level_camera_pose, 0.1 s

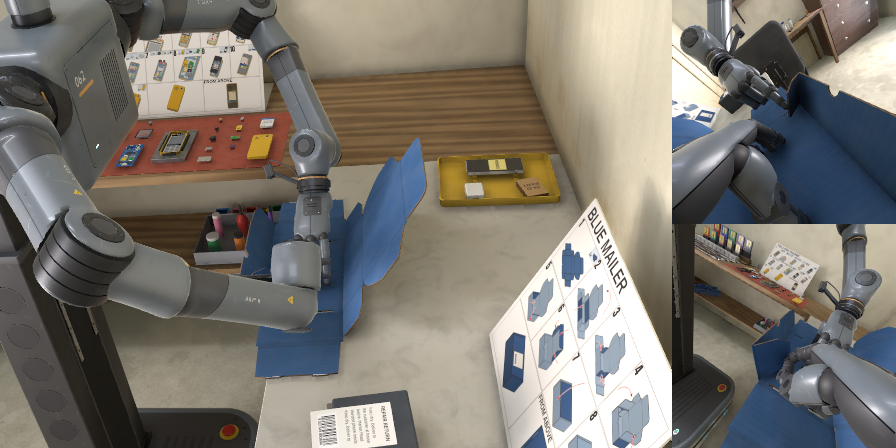R -179 848 1022, -20 98 6, 0 -7 100, 0, tips 35 77 94, 30 111 120, 6 40 65, -13 37 59. L -134 869 1183, -1 100 -2, 2 2 100, 96, tips 18 8 122, 29 -106 123, 6 -107 124, -18 -107 121. Base. Camera 1686, -5 55 83, 100 10 0
R455712506480598506500493600000t500500500i500500500m500500500r500500500 L467717546499600498502502600096t500500500i500500500m500500500r500500500 B500500500

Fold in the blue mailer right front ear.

R457712499486598511510490599000m500500501 L466719546498600500502500600094t500500501m500506502
